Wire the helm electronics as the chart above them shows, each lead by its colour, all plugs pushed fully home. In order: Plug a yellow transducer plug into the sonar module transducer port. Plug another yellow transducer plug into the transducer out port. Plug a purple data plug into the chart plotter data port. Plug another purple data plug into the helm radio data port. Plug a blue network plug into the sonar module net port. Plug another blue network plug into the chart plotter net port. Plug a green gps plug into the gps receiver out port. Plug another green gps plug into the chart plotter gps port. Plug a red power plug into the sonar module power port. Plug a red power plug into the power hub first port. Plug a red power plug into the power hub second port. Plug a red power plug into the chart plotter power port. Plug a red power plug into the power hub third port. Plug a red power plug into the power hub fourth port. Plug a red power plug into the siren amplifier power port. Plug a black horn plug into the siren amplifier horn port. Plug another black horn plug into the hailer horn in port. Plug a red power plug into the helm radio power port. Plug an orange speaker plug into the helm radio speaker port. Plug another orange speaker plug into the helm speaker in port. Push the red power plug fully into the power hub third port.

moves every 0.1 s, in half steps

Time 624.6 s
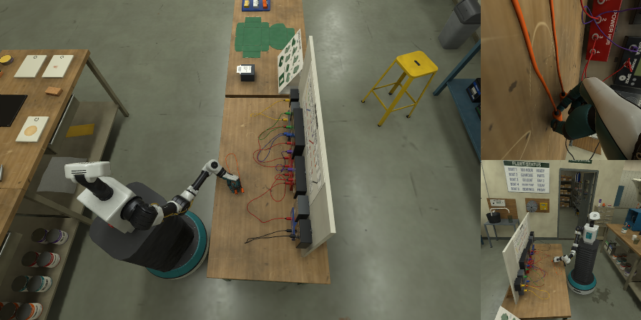C562 R475887398517564425598500522005t515532625i515561626m506544574r490541566l479539560e395859367

Rt501511496i502489496m500500499r500500499l500500499
Rt503524490i504477489m500500497r500500497l500500498
Rt505536482i507467481l501500497
Rt505536482i507467482m500500497r500500497
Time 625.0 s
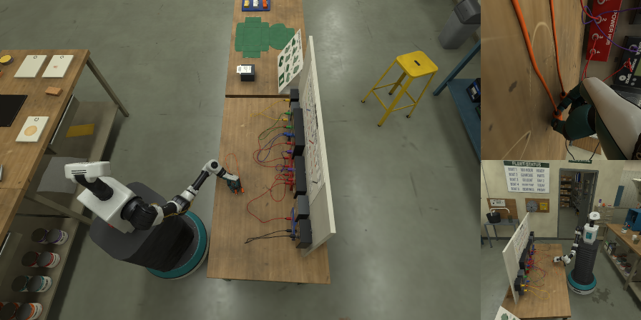C562 R475887398517564425598500522002t515534624i516559625m506544572r490541564l479539558e395859367

Rm500500497r500500497l501501497
Rm500500497
Rm500500497r500500497l500500498
Ri507466482m500500497r500500497l500500498
hold
